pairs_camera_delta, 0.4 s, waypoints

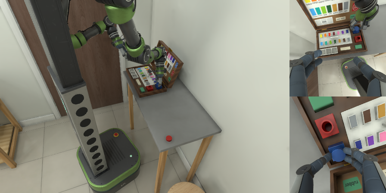R 105 -98 1336, -2 70 71, -10 -71 70, 27, tips 0 -22 144, 12 22 146, -12 22 146. L -124 -298 1252, 45 53 72, 13 76 -63, 78, tips 0 48 145, 12 -47 147, -12 -47 146. Base. Camera 1700, 2 -73 -68

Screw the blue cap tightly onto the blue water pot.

R: position x=-2 y=+0 z=+1 rotation rx=-1.1 ry=+38.7 rz=+36.5 grip=-15 thumb thumb_x=+0 thumb_y=+15 thumb_z=-5 index index_x=+0 index_y=-13 index_z=-4 middle middle_x=+0 middle_y=-15 middle_z=-4 | L: position x=+0 y=+0 z=+0 grip=+1 thumb thumb_x=+0 thumb_y=+0 thumb_z=+0 index index_x=+0 index_y=+0 index_z=+0 middle middle_x=+0 middle_y=+0 middle_z=+0 | base forward=+0 left=+0 turn_left=+0.0
